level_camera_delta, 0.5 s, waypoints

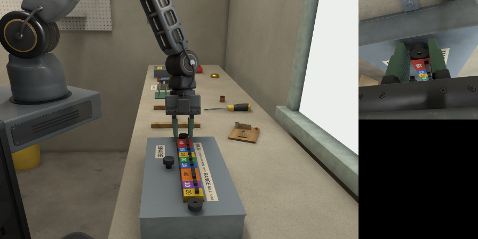R 14 320 720, 3 96 -27, 100 -1 6, 30. Base. Camera 404, 0 37 93, 100 -1 0

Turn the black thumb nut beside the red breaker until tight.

R506502494500500501499 B500500499
